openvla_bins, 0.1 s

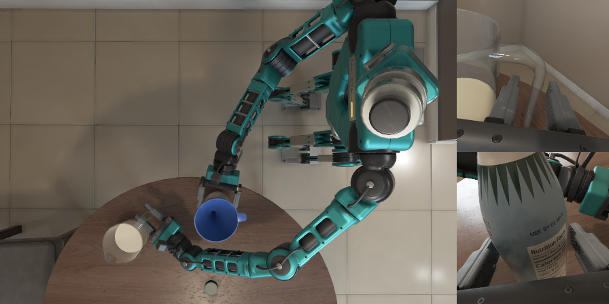R -36 166 1127, -19 92 34, -98 -20 0, 94. L -263 191 1170, -74 -62 26, 65 -76 5, 36. Camera 1249, 0 -1 -100

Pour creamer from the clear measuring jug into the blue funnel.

128 131 128 128 128 128 255 126 126 129 128 128 128 99
